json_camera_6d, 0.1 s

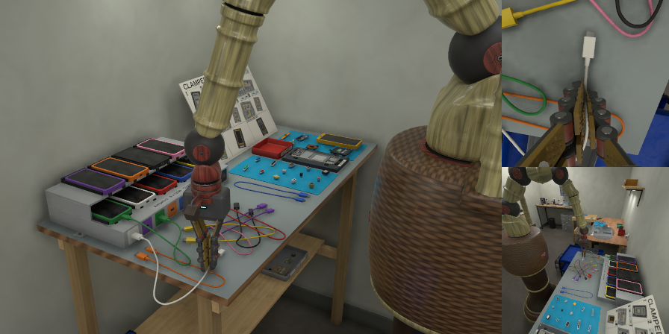R -93 211 1108, 0 91 40, 97 10 -24, 2. Base. Camera 662, 1 -91 -40
{"arm": {"position": [-0.093, 0.211, 1.108], "rotation": [0.255, -0.392, 0.884, 0.967, 0.099, -0.235], "gripper": 0.002}, "base": [0.000, 0.000, 0.000]}

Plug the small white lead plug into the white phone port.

{"arm": {"position": [-0.093, 0.211, 1.108], "rotation": [0.255, -0.392, 0.884, 0.967, 0.099, -0.235], "gripper": 0.013}, "base": [0.000, 0.000, 0.000]}
